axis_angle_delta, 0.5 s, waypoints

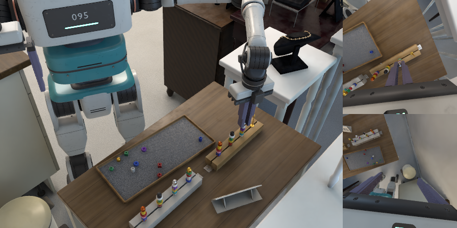R 425 -200 384, 0 0 -100, 0 -100 0, 128. L 452 437 96, 0 0 -100, -10 99 0, 12. Camera 1153 -35 966, -66 21 -72, 30 95 0

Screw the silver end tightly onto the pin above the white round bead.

right position: 0.0 0.0 0.0; rotation: 0.11 -0.12 -0.99 0.1
left position: 0.0 0.0 0.0; rotation: 0.01 0.00 -1.00 10.3; gripper: 2.7
